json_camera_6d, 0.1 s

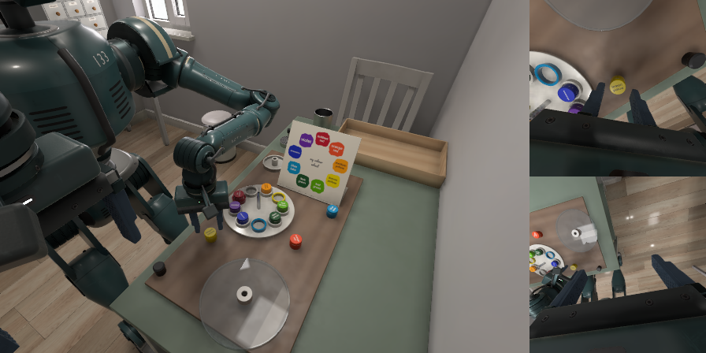R -176 92 243, 0 76 64, -49 56 -67, 110. L -136 119 642, 0 77 64, -98 11 -13, 43. Base. Camera 566, 0 -76 -64
{"right": {"position": [-0.176, 0.092, 0.243], "rotation": [0.869, 0.321, -0.376, -0.494, 0.559, -0.666], "gripper": 0.110}, "left": {"position": [-0.136, 0.119, 0.642], "rotation": [0.173, 0.631, -0.756, -0.985, 0.108, -0.135], "gripper": 0.043}, "base": [0.000, 0.000, 0.000]}

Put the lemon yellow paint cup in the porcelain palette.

{"right": {"position": [-0.176, 0.092, 0.243], "rotation": [0.869, 0.321, -0.376, -0.494, 0.559, -0.666], "gripper": 0.110}, "left": {"position": [-0.135, 0.128, 0.650], "rotation": [0.173, 0.632, -0.756, -0.985, 0.109, -0.135], "gripper": 0.043}, "base": [0.000, 0.000, 0.000]}
